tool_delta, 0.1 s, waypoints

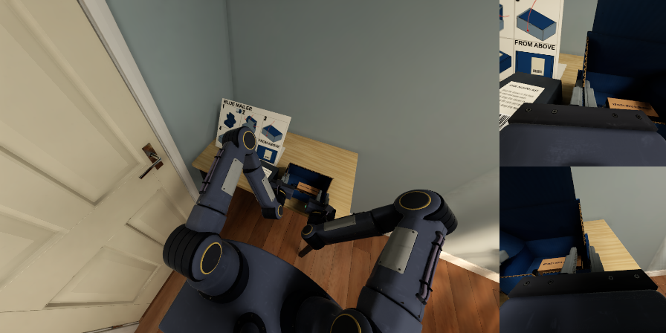R 336 679 370, 46 18 87, 88 2 -48, 22. L 183 683 477, 41 18 89, 91 -3 -41, 2. Base. Camera 784, 0 79 62, 100 0 0

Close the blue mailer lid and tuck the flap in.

R515501469508494493540 L500500500500500500498
